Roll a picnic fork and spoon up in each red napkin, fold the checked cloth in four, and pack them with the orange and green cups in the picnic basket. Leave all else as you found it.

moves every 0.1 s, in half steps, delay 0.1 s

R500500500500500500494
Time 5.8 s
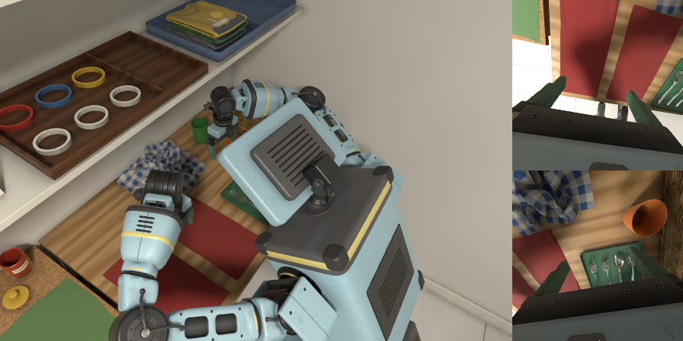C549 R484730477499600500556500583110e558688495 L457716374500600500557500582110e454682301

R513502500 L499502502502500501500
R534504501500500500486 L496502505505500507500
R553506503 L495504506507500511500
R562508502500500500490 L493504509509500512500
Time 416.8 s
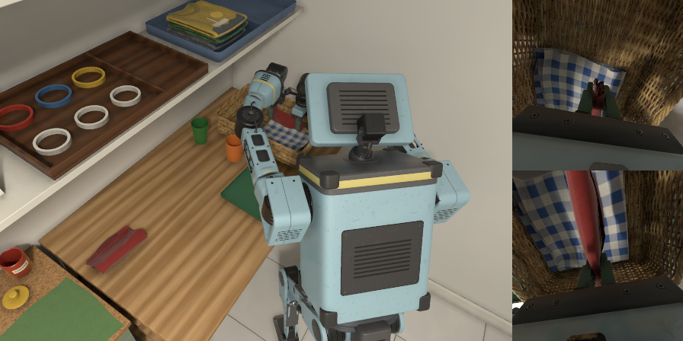C549 R562750536501600502550498586011e632703504 L533750553501600501550498586016e506701480

R502534501 L502534504
R502532501 L499532502499502502500
R500530500500502500500 L498530499
R500528500 L500528500500502500500e497506500
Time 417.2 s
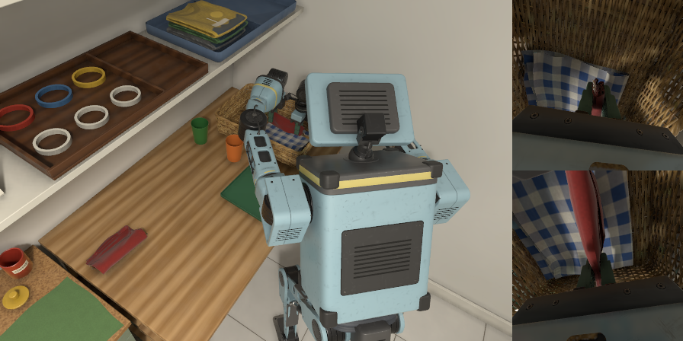C549 R563757536500600500552500585011e633707504 L534757554500600500552500585016e510705481

R500524500 L500524500
R502520501 L500518500
R502510501 L498510499
hold
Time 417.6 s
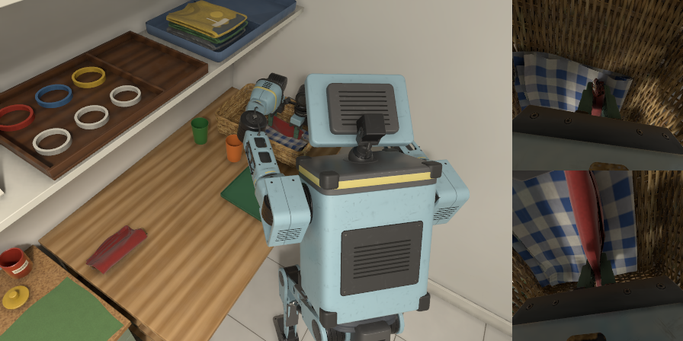C549 R563762536500600500553500585011e633711505 L534762554500600500552500585016e509707481

hold
L500500500
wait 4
R500502500 L500502500
R500504500 L500504500
R500506500 L498506499
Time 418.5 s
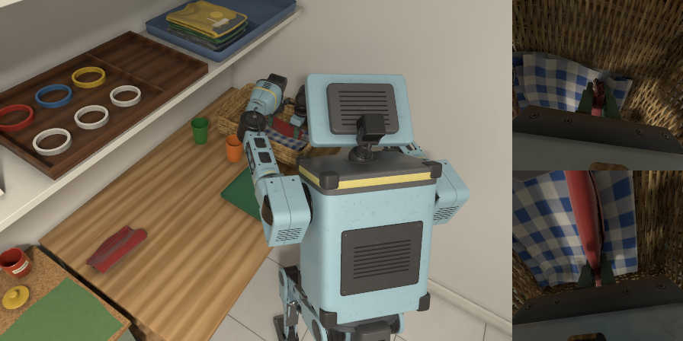C549 R563762536500600500553500585011e633711505 L534762554500600500552500585016e509707481

R500506500e500496500 L498506499
R500506500 L498506499
R502504501 L500506500
R502504501 L500506500
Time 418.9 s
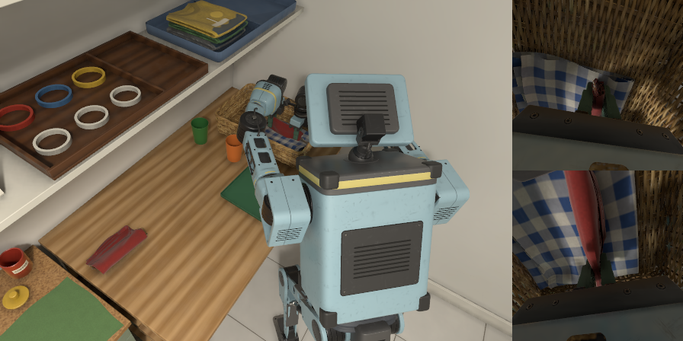C549 R563764536500600500553500585011e633711505 L534764554500600500552500585016e509708481

R500498500 L500498500
hold
R500498500
hold
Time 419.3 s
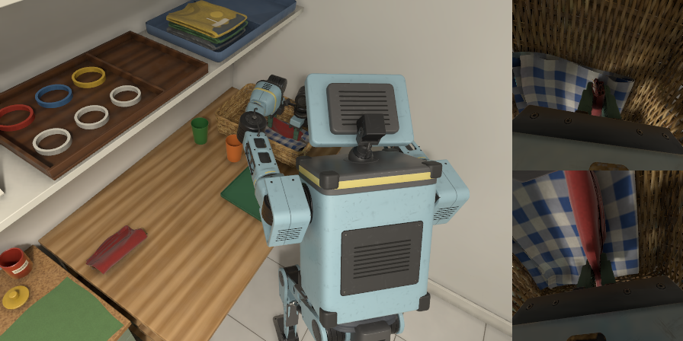C549 R563764536500600500553500585011e633711505 L534764554500600500552500585016e509708481

hold
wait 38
R502502501500500500503 L498502499
R502502501500500500507 L498502499502502501504
R502502501 L499504502
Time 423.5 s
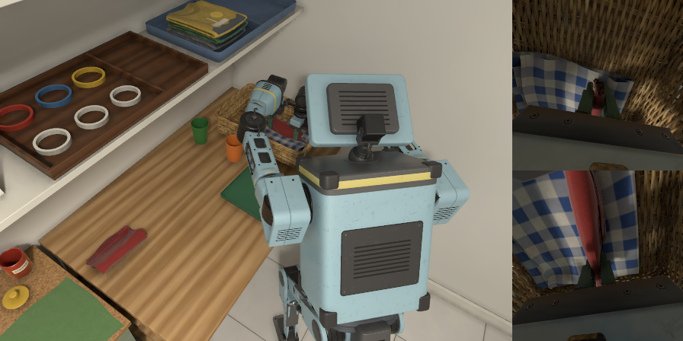C549 R563764536500600500553500585014e633711505 L534764554500600500552500585016e509708481

R500502500500500500506 L499502502500500500506
R500504500 L502502501
R502502501500500500507 L502502501500500500507
R505500504501500498500 L503500505
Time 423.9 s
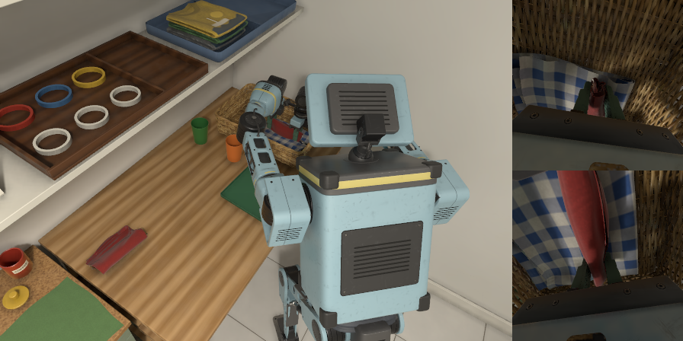C549 R563764536500600500553500585024e633712505 L534764554500600500553500585024e509708481

R505498507501500498507 L505498507502500501507
R505498509501500498500 L508498509503500500500
R507496511503500500506 L507496511502500497506
R509494512504500498500 L507494513502500497500
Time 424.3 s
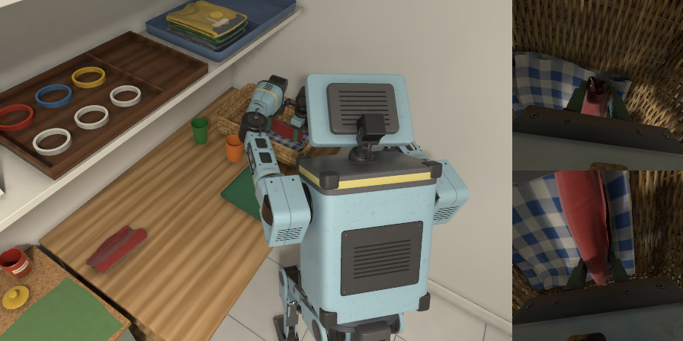C549 R564764538501600501553499585038e634711505 L535764555500600501553499585038e511709482

R509492515505500497506 L509492515505500497506
R509490515505498497500 L510490513507502498500
R507488513505500497503 L507486513507500498503
R509488512507500495500 L509486512505500497500
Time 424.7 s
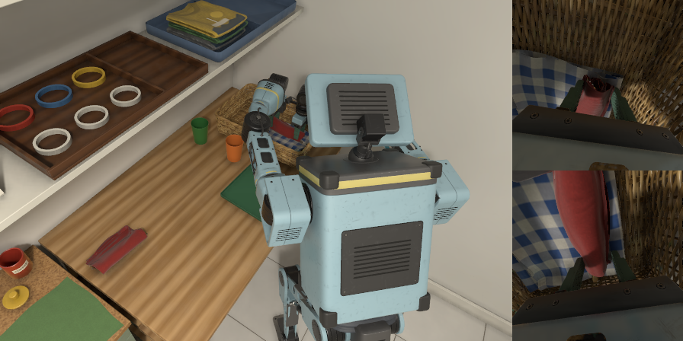C549 R566763540502600504553495585050e634710505 L537763558502600504553495585050e513708482

R507488511507500495503 L507488511505500497500
R505488509505500497500 L505488509505500497500
R505488507505500497500 L504488508505500497505
R505488507505500497500 L505490507505500497500
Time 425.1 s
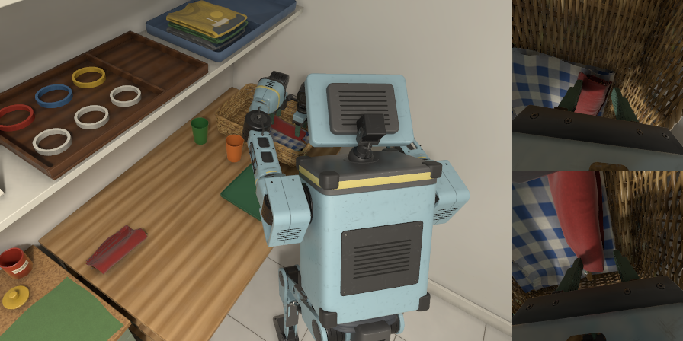C549 R568760543506599509552490585056e634708505 L538760561505599509553490584053e513707482

R503490505504500498500 L503492505505500497500
L502494504
R500500500500500500503
R500500500
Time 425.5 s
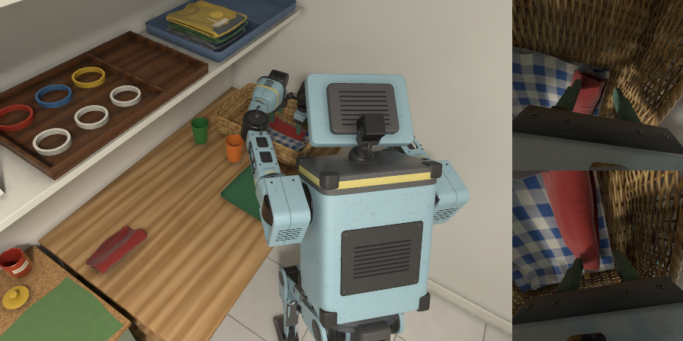C549 R568758544507599512552486584056e634707505 L539758562507599512552486584058e512707482

hold
hold
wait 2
R501494496499500502497 L498490496499500502500
R501488488 L495480493496500502500
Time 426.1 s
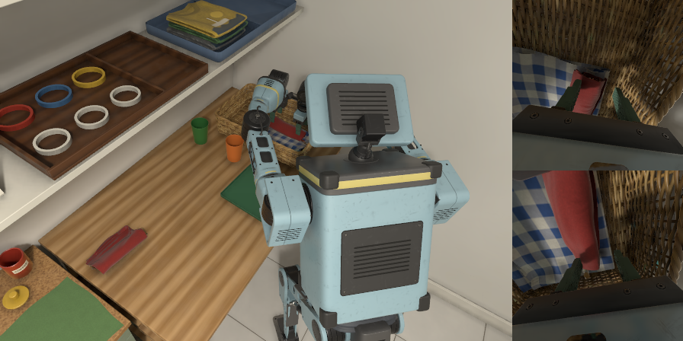C549 R568758544507599511552486584059e634707505 L539758562507599512553486584058e512707482

R504486482496500502500 L493474492
R505486481495500503497 L493470489496500502500
R506490482495500503500 L490468487493498502500
R506492482495500503497 L491468485
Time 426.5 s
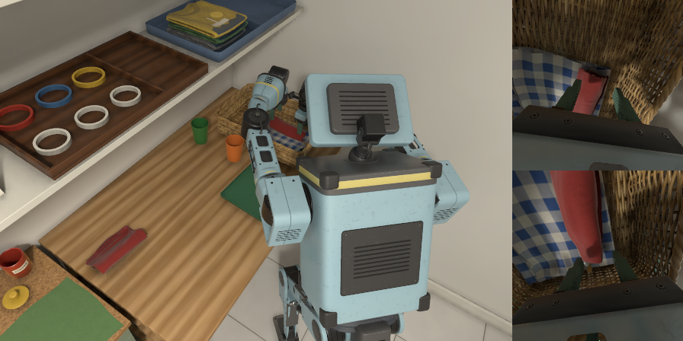C549 R569755541505599509552490585053e637706505 L538752560505599510553489584058e512704482

R506496482495502503500 L490468484496498502500
R508500481495502503497 L486470482495498503500
R508502481e519494502 L486470479495496503500
R508502483496500502497e516496502 L486470476496496502500
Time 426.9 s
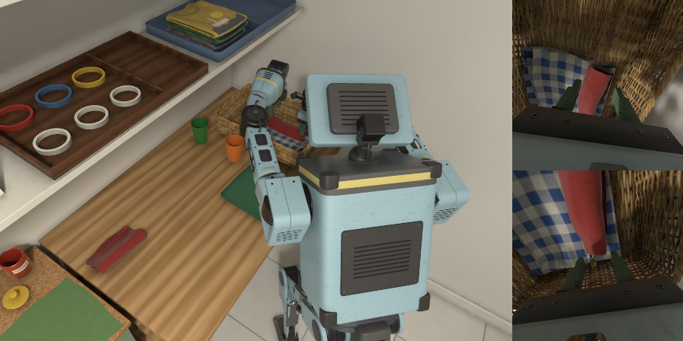C549 R570754536503600505553494585047e641706506 L535745556504600506552493585058e510700481

R508502483496500502500 L484472475496498502500e476478489
R508506483496502502497 L483476474495498503500e477476487
R507504488 L484476475495498503500
R507506488496500502497 L486480476496498502500
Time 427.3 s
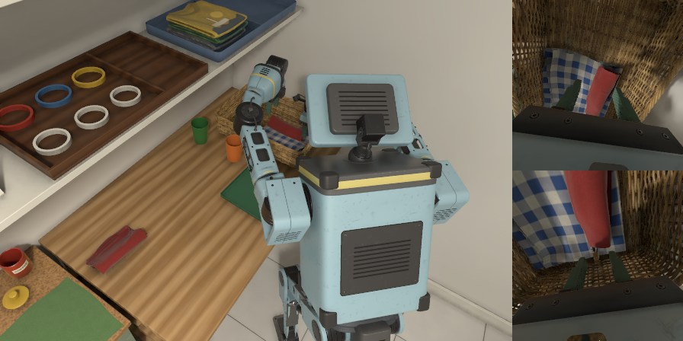C549 R572755533501600503554497584041e644706506 L532739551501600503550497587058e505695478

R506508489 L487482477497498500500
R506508492499500502497 L489486481497498500500
L493492489497498500500
R501502498500502500497
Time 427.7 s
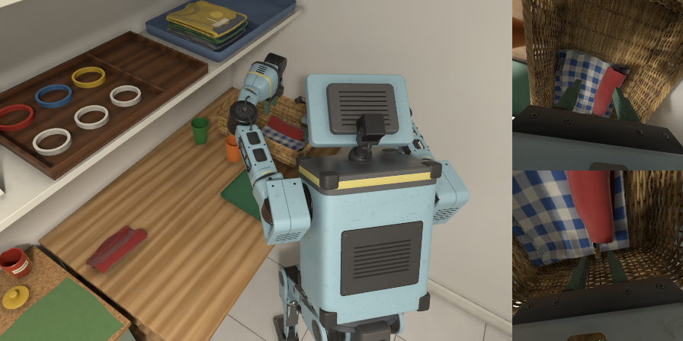C549 R574756530500600501554499584035e647707507 L529735546500600501548499587058e500693476

hold
hold
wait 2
R500504500
R500508500499498502497
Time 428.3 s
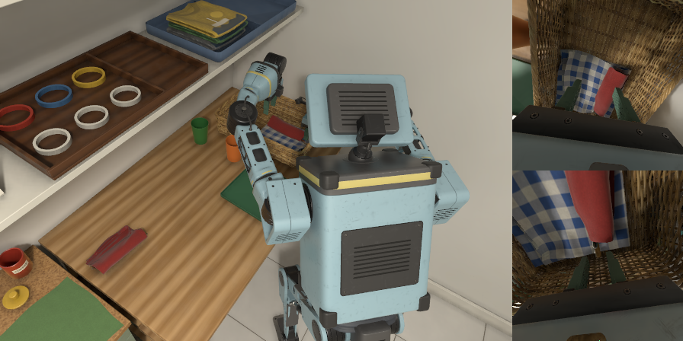C549 R574757530500600501554499584032e647708507 L529735546500600500548500588058e500693476

R500510500
R500508500500500500500
R498508499
R498508499
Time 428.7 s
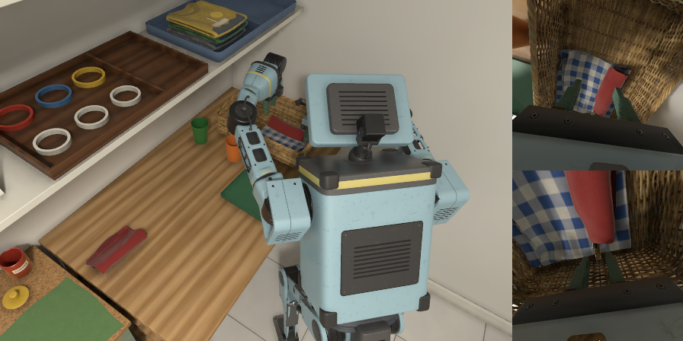C549 R574758530500600500554500584029e647709507 L529735546500600500548500588058e500693476

R501508498
R501510498
R500510500
R498508499
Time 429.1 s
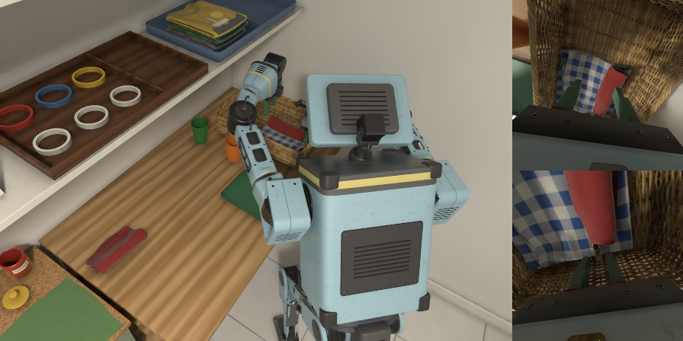C549 R574760530500600500554500584029e647710507 L529735546500600500548500588058e500693476

R498508499
R500508500
R500508500498500499500
R501508498
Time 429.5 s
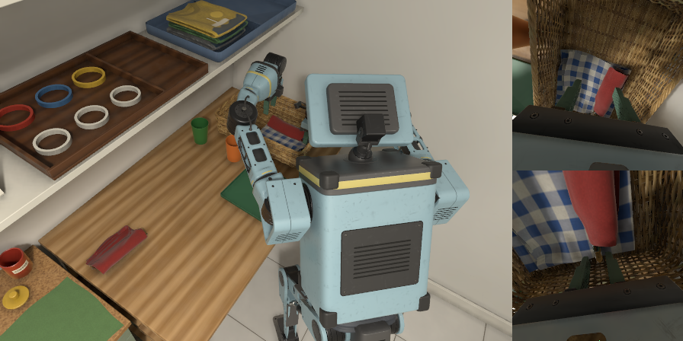C549 R573762530500600500554500584029e647711507 L529735546500600500548500588058e500693476

R500508497
R500508500
R500508500
R500508500
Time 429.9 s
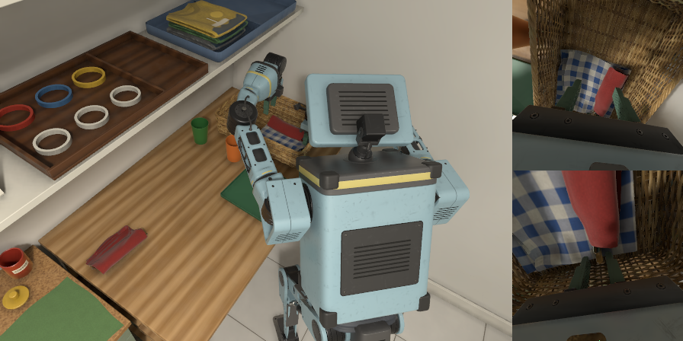C549 R574764530500600500554500584029e647712507 L529735546500600500548500588058e500693476

hold
R500500500
hold
hold
R500500500499500502497
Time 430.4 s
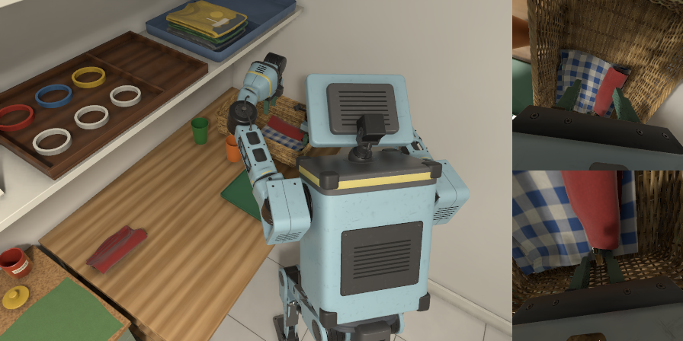C549 R574765530500600500554500584029e647712507 L529735546500600500548500588058e500693476

R500502500
R500506500
R500506500502500501500
hold
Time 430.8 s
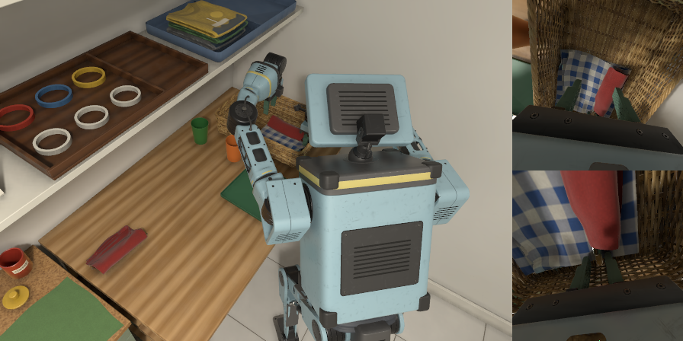C549 R573766530500600499554501584026e647713507 L529735546500600500548500588058e500693476

hold
R500500500500500500497
R500500500500500500497
hold
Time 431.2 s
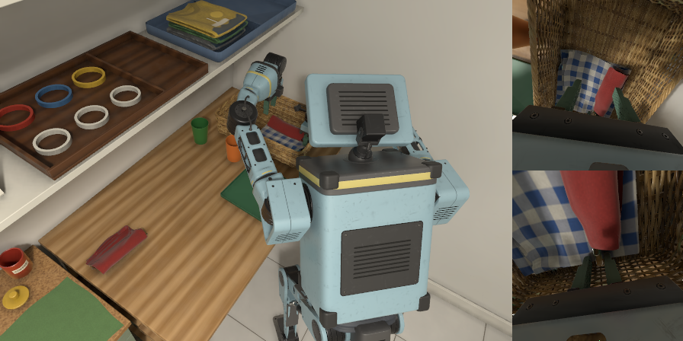C549 R573766530499600500554501584023e648713507 L529735546500600500548500588058e500693476

hold
hold
R500500500500500500497
R500500500500500500496
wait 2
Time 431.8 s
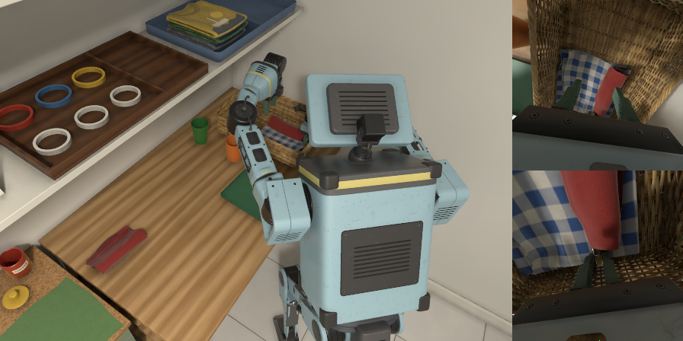C549 R573766530499600500554501584019e648713507 L529735546500600500548500588058e500693476

R500500500500500500497
R500500500500500500496
hold
R500500500500500500497
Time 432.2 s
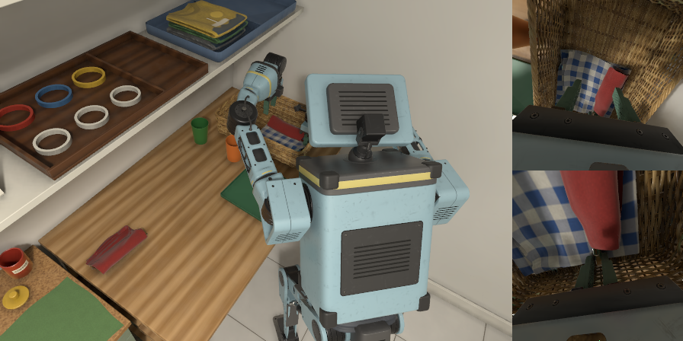C549 R573766530499600500554501584015e648713507 L529735546500600500548500588058e500693476

hold
R500500500500500500497
hold
R500500500500500500497
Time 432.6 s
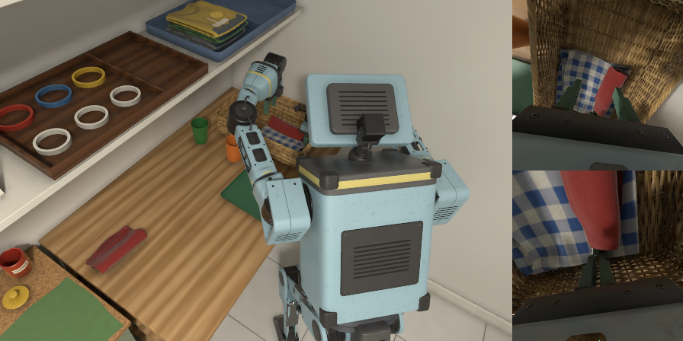C549 R573766530499600500554501584008e648713507 L529735546500600500548500588058e500693476

hold
R500500500500500500508
hold
hold
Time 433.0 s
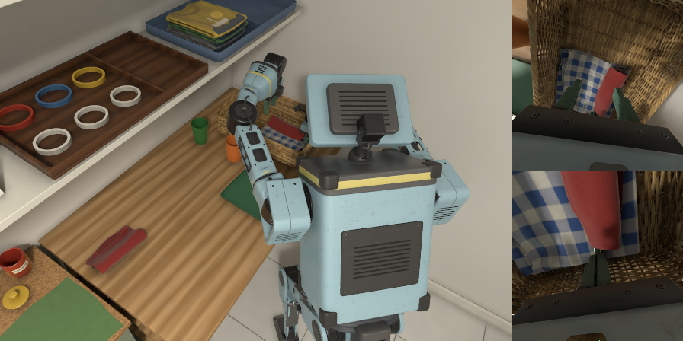C549 R573766530499600500554501584006e648713507 L529735546500600500548500588058e500693476

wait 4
R500502500
hold
R500504500
hold
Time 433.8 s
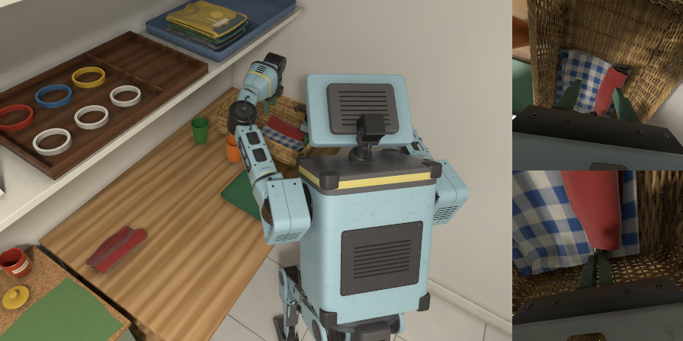C549 R574766530499600500554501584006e648713507 L529735546500600500548500588058e500693476

R500502500
R500502500
hold
R500502500500500497500
